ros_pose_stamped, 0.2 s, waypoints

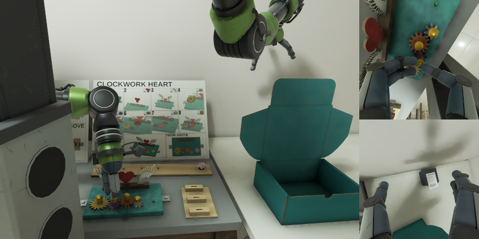R 729 -423 348, 56 -20 -81, 21 -91 37, 126, tips 0 -75 146, 12 74 147, -12 74 147. L 156 -50 47, 1 0 -100, -79 -61 -1, 8, tips 0 13 129, 12 -12 131, -12 -12 130. Base. Camera -356 -356 463, 91 24 -33, 27 -96 3
right_pose: {position: {x: 0.7292, y: -0.4231, z: 0.3485}, orientation: {x: 0.938, y: 0.153, z: 0.272, w: 0.151}}
right_gripper: {position: 0.1261}
right_thumb: {thumb_x: 0.0000, thumb_y: -0.0749, thumb_z: 0.1456}
right_index: {index_x: 0.0115, index_y: 0.0736, index_z: 0.1467}
right_middle: {middle_x: -0.0115, middle_y: 0.0736, middle_z: 0.1467}
left_pose: {position: {x: 0.1559, y: -0.0499, z: 0.0475}, orientation: {x: -0.898, y: 0.440, z: -0.003, w: 0.002}}
left_gripper: {position: 0.0080}
left_thumb: {thumb_x: 0.0000, thumb_y: 0.0131, thumb_z: 0.1294}
left_index: {index_x: 0.0115, index_y: -0.0120, index_z: 0.1305}
left_middle: {middle_x: -0.0115, middle_y: -0.0120, middle_z: 0.1303}
base: {forward: 0.0000, left: 0.0000, turn_left: 0.000}

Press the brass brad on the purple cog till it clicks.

right_pose: {position: {x: 0.7299, y: -0.4225, z: 0.3483}, orientation: {x: 0.938, y: 0.154, z: 0.271, w: 0.151}}
left_pose: {position: {x: 0.1597, y: -0.0477, z: 0.0441}, orientation: {x: -0.899, y: 0.437, z: 0.002, w: 0.000}}
left_gripper: {position: 0.0002}
left_thumb: {thumb_x: 0.0000, thumb_y: 0.0081, thumb_z: 0.1294}
left_index: {index_x: 0.0115, index_y: -0.0070, index_z: 0.1305}
left_middle: {middle_x: -0.0115, middle_y: -0.0070, middle_z: 0.1303}
